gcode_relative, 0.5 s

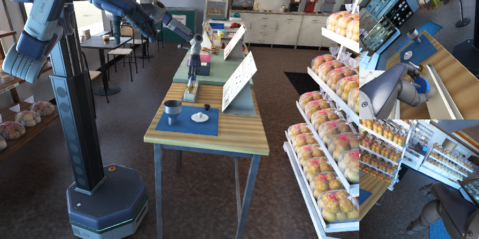R 491 -359 1323, 17 21 -96, 98 8 19, 96, tips 15 -12 123, 21 106 124, 4 106 125, -13 107 122, -28 104 102. L 422 459 940, 0 -1 -100, -23 97 -1, 42, tips 27 -19 124, 24 -75 125, 5 -77 125, -10 -42 56, -22 -42 51. Base. Camera 849 -998 1460, -28 83 -48, 94 34 2

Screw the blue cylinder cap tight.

T1 G91 G1 X-0.2 Y-0.7 Z-0.1
T2 G91 G1 X-0.9 Y-0.2 Z0.9 A0.0 B0.2 C-8.0 S23.5
T2 M100 (thumb) -7.0 1.0 0.2
T2 M100 (index) -0.2 -1.3 1.2
T2 M100 (middle) -0.4 2.0 -0.8
M100 (base) -0.3 -0.1 0.0
